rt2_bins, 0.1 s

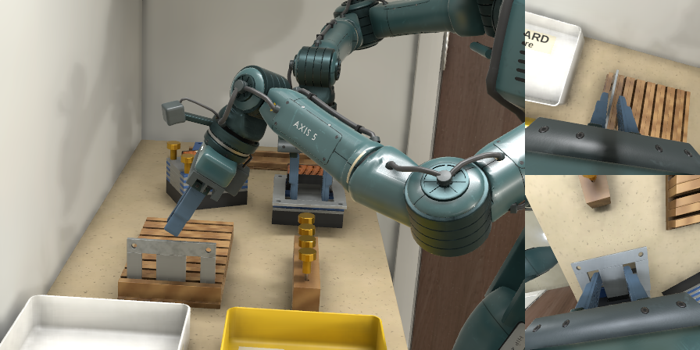R 361 -203 71, -1 0 -100, 98 -18 -1, 40. L 590 33 116, 49 -9 -87, -16 -99 0, 17. Base. Camera 646 1118 553, -15 -94 -32, -99 14 5

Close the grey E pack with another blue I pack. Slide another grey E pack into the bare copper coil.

0 127 122 128 128 128 128 192 128 128 128 128 128 128 216 128 128 128
